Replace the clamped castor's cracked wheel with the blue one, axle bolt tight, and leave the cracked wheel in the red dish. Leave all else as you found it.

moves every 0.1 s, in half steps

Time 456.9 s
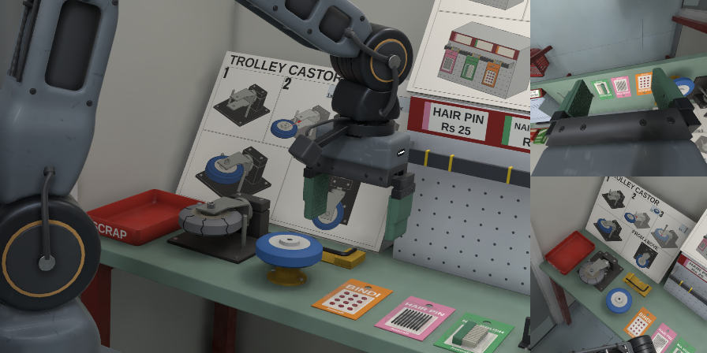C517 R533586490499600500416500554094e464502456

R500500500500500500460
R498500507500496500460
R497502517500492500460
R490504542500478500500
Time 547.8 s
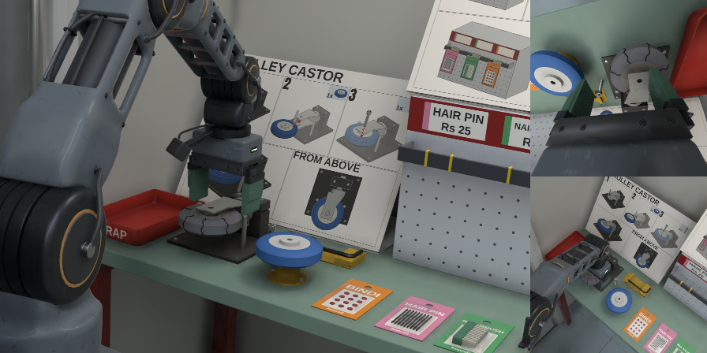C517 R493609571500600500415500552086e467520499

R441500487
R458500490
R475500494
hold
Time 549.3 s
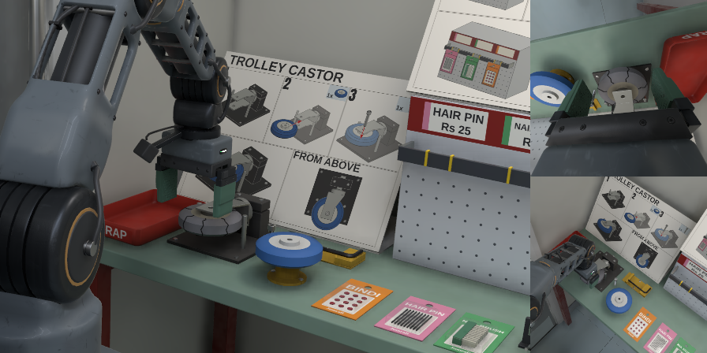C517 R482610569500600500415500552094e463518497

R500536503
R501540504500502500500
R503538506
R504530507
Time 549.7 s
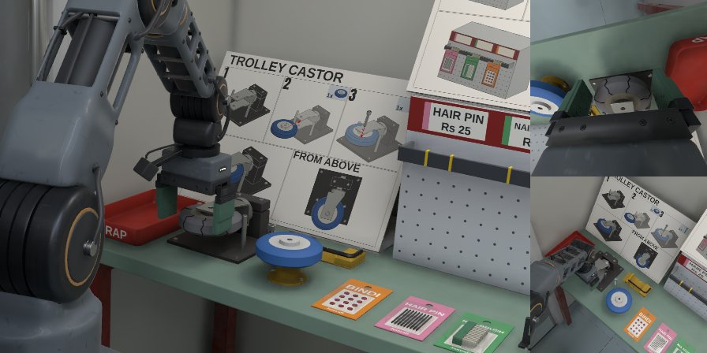C517 R482618569500600500415500553094e464521501

R503522506
R503514503
hold
hold
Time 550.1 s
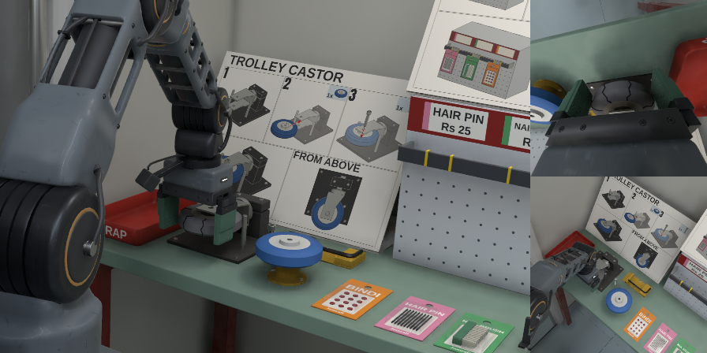C517 R483621570500600500415500553094e465523503

R500500500500500500477
hold
hold
hold
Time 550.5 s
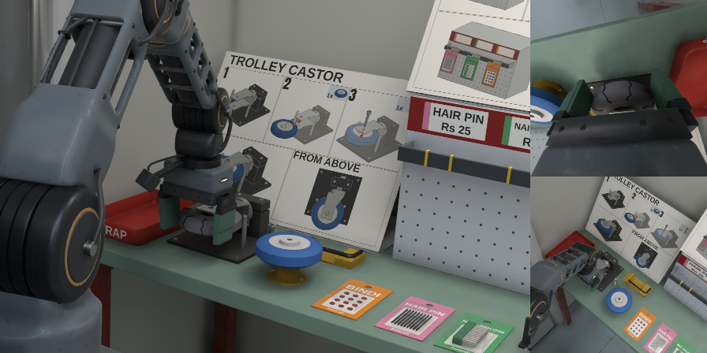C517 R483621570500600500415500553091e465523503

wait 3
R499498499
R497498497
R494498494
R489498488
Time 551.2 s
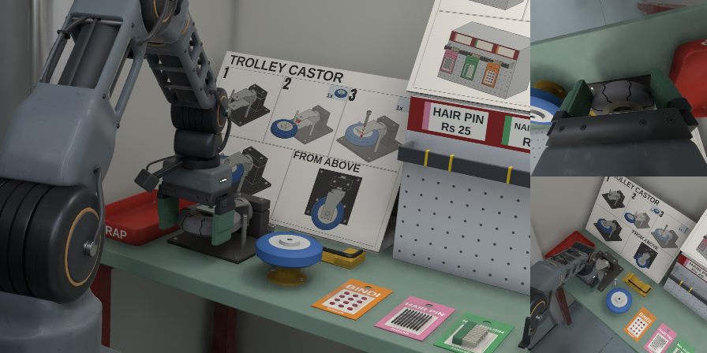C517 R482621570500600500415500553091e465523502

R483498483
R471498481
R462498486
R452498502
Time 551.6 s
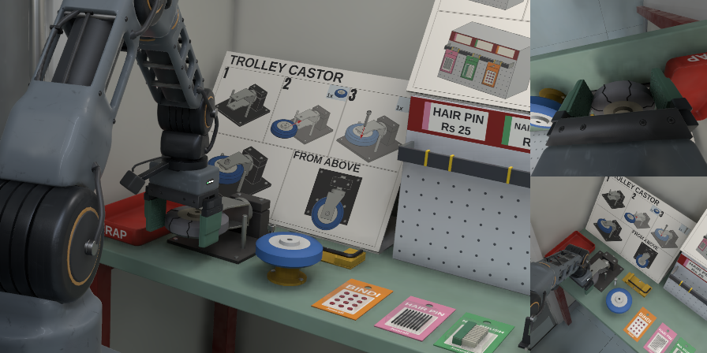C517 R477621566500600500415500553091e462520500

R444498517
R438496531500496500500
R440496538500488500500
R445492547500472500500
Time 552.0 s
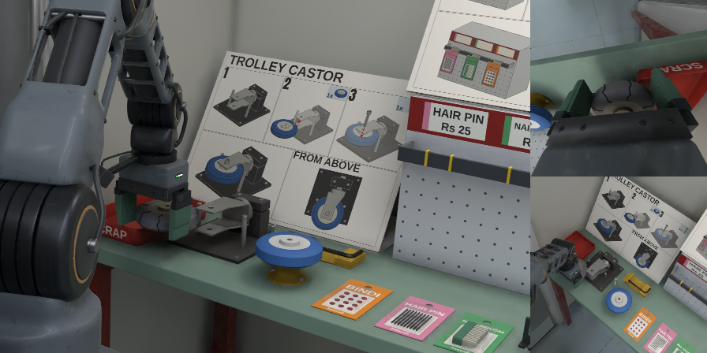C517 R464621572500600500413500550091e457522503

R453488553501454501500
R465488556501440501500
R475490552501432499500
R493494542501430499500
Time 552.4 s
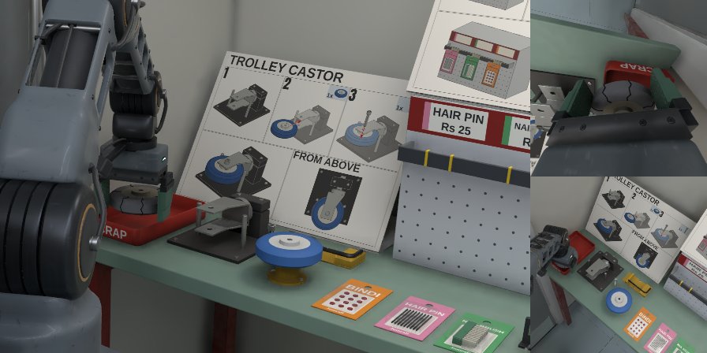C517 R456619583500600500401500512091e453527509

R508496534501430499500
R519498529500430500500
R521500525500430500500
R522502523501430499500
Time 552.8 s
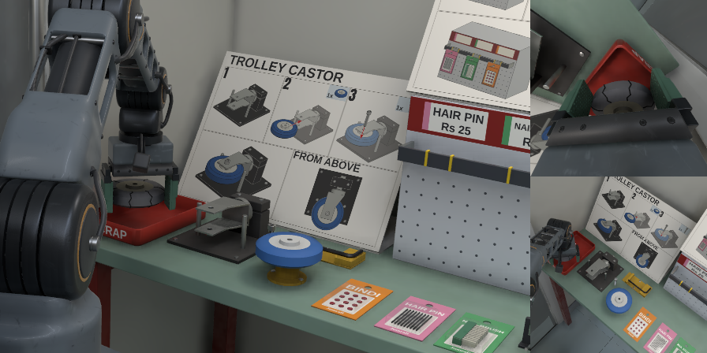C517 R459618589500600499408500461091e455532513

R523502525501430499500
R522500523501434499500
R518500522501440501500
R514500515501456501500
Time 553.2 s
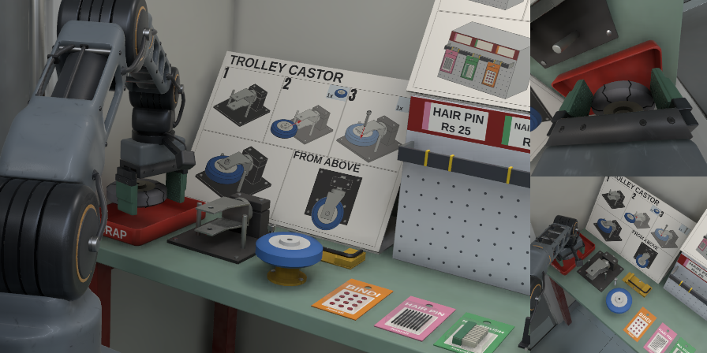C517 R463619594500600500436500423091e457537516

R508500509500474500500
hold
hold
R500498500
hold
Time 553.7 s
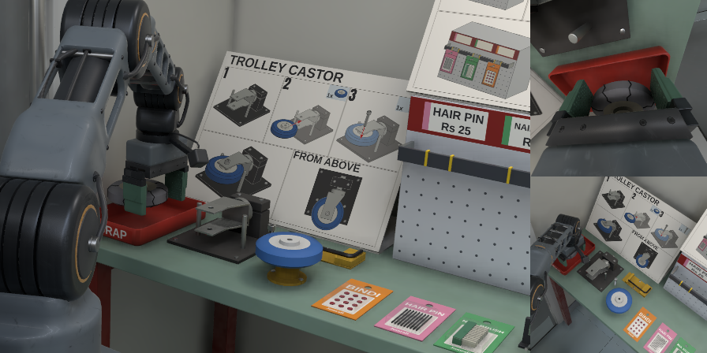C517 R464619595500600500446500416091e457538517

hold
R500502500501498501500
R501506501
R501508501
R500510503
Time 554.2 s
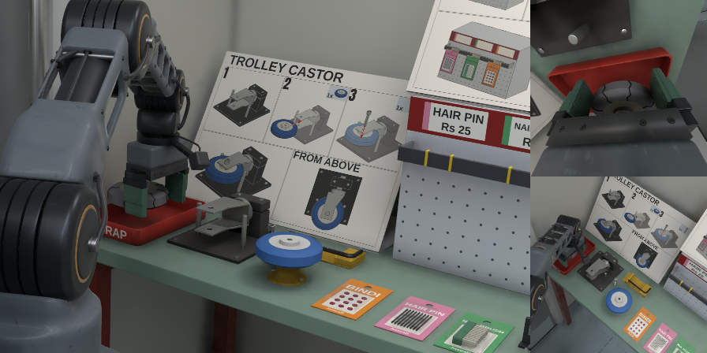C517 R465620596499600500446500416091e457539517

R500510503
R501512501501498501500
R500510500
R500510500
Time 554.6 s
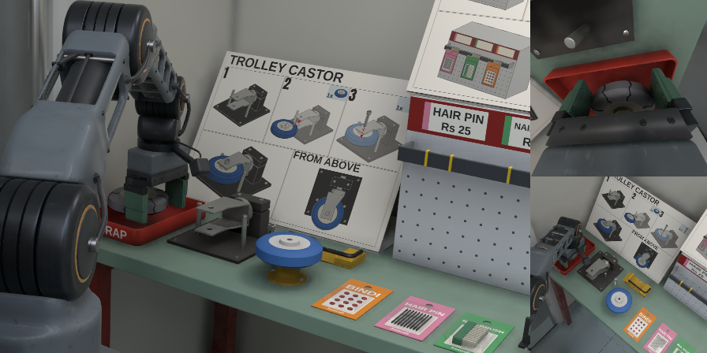C517 R465623596499600501447500415091e457540518

R500510500
R500510500
R500510500
R500510500
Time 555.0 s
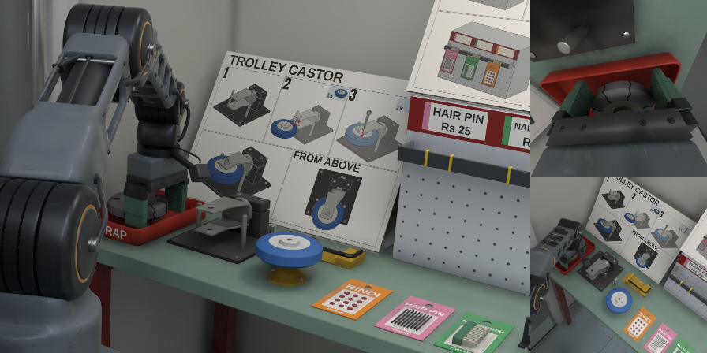C517 R465625596499600501447500415091e457541518

R500510500
R500510500
R500512500
R500510500
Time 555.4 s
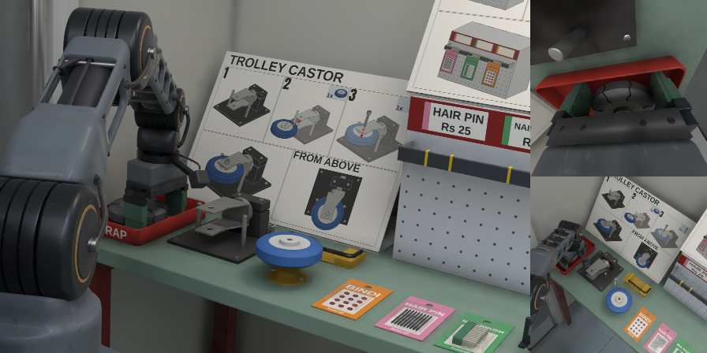C517 R464628596499600501447500415091e458543519

R500510500
R500508500
R500508500
R500498500
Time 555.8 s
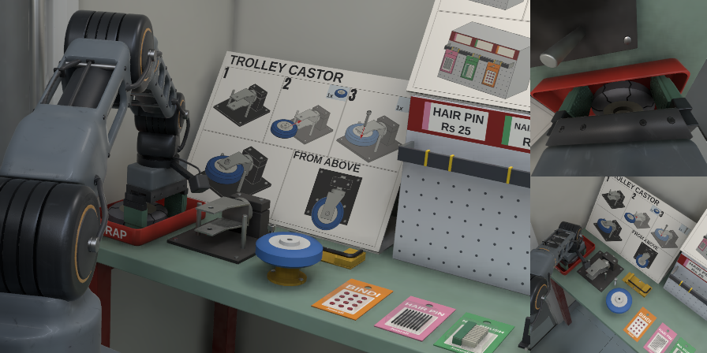C517 R464629596499600501447500415091e458543519

hold
hold
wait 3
R501498499500500500510
R501500499
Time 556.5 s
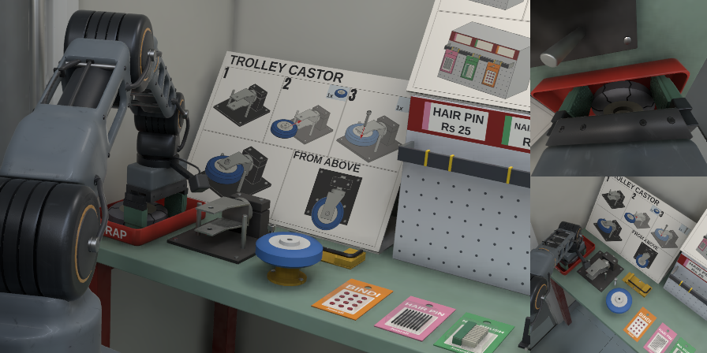C517 R465629596499600500447500415091e458543519

hold
R500498500
R500494500
R500482500
